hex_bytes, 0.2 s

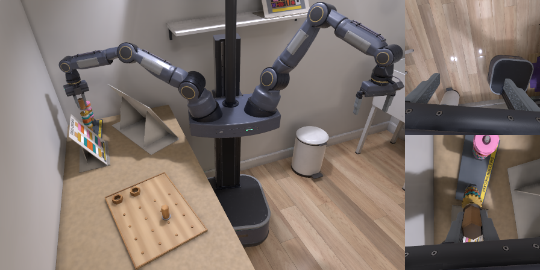R -682 709 1350, 1 100 0, 85 -1 53, 25. L 644 609 1001, 0 100 0, -100 0 -8, 110. Base. Camera 1730, -3 57 82, 100 5 0

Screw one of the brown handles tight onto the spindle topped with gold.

8257F98AA8167FF7FFFFE800800800800800800000800800800
